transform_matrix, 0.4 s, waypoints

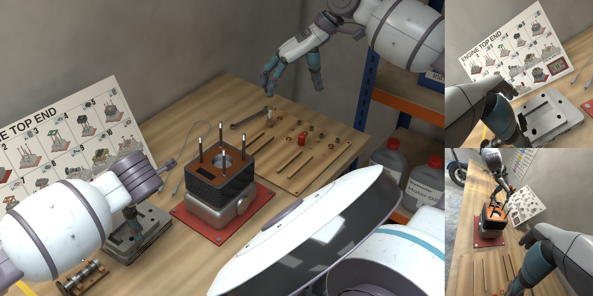R 639 -586 1049, 1 0 -100, 59 81 1, 113, tips 21 -9 153, 30 124 154, 6 125 154. L 701 -40 915, 2 0 -100, -99 -15 -2, 119, tips 21 14 152, 30 -130 154, 6 -131 154. Base. Camera -30 322 1786, 55 -53 -65, -70 -71 -1
right matrix: -0.811 0.585 0.015 0.639 0.586 0.811 -0.001 -0.586 -0.013 0.008 -1.000 1.049; gripper: 0.113; thumb: 0.021 -0.009 0.153; index: 0.030 0.124 0.154; middle: 0.006 0.125 0.154
left matrix: 0.153 -0.988 0.019 0.701 -0.988 -0.153 0.002 -0.040 0.000 -0.019 -1.000 0.915; gripper: 0.119; thumb: 0.021 0.014 0.152; index: 0.030 -0.130 0.154; middle: 0.006 -0.131 0.154
base: 0.000 0.000 0.000

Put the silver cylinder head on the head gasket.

right matrix: -0.810 0.587 0.014 0.639 0.587 0.810 -0.003 -0.586 -0.013 0.006 -1.000 1.049
left matrix: 0.153 -0.988 0.022 0.709 -0.988 -0.152 0.014 -0.085 -0.010 -0.024 -1.000 0.892
